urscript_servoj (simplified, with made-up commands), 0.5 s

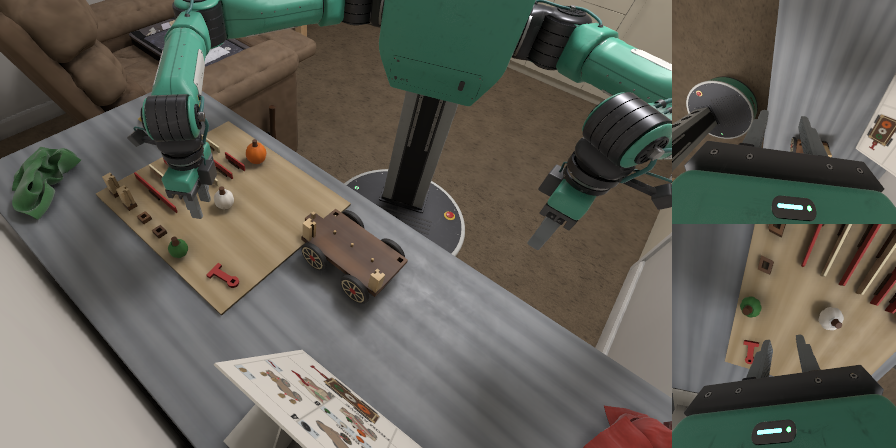R joints 90 45 -87 73 -90 92 -73, 707 -355 115, 0 1 -100, -98 -20 0, 35. L joints 96 46 -79 93 95 -104 -63, 620 264 230, 1 -2 -100, 93 -37 1, 46. Torso joints 553. Camera 1125 46 724, -61 -17 -78, -34 94 6
right: servoj([1.5628, 0.7800, -1.5189, 1.2808, -1.5788, 1.6070, -1.2752])
right: rq_move(173)
left: servoj([1.6673, 0.7995, -1.3769, 1.6285, 1.6607, -1.8064, -1.1006])
left: rq_move(149)
set_torso([0.553])

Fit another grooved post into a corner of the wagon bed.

right: servoj([1.5572, 0.9089, -1.5170, 1.1422, -1.5898, 1.5948, -1.1942])
left: servoj([1.6679, 0.7987, -1.3771, 1.6274, 1.6607, -1.8073, -1.1008])
